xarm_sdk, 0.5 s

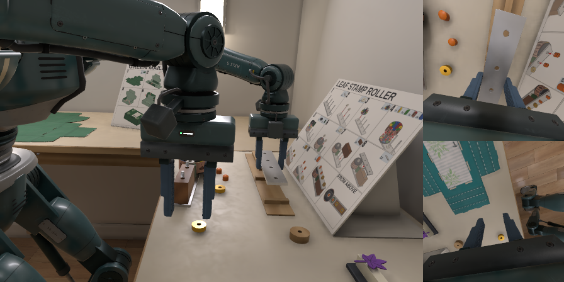R 400 -311 130, 0 0 -100, -99 11 0, 40. L 591 22 68, 1 -1 -100, 100 -7 1, 43. Base. Camera 410 -676 328, 5 96 -28, 100 -4 3
right.set_servo_cartesian([400.4, -311.3, 130.0, 179.8, -0.3, -96.2])
right.set_gripper_position(306)
left.set_servo_cartesian([590.9, 21.6, 68.2, 179.3, 0.3, 85.8])
left.set_gripper_position(334)
base.move(0.0, 0.0, 0.0)

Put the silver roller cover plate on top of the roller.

right.set_servo_cartesian([400.2, -311.2, 130.1, 179.8, -0.3, -96.2])
left.set_servo_cartesian([488.0, 26.1, 102.6, 179.7, 0.4, 83.8])
left.set_gripper_position(260)
base.move(-0.2, -0.1, 0.0)
